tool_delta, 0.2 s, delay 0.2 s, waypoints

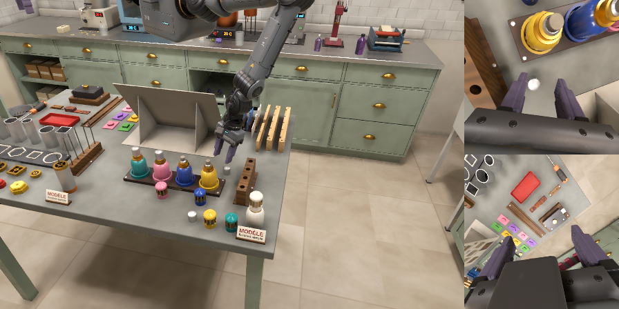R -856 258 1383, 0 100 0, -69 0 72, 94. L -33 657 891, -27 96 -8, -75 -16 64, 46. Base. Camera 751, 0 59 81, 100 0 0

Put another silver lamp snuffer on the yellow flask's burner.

R500500500 L478494523515481484500 B500500500
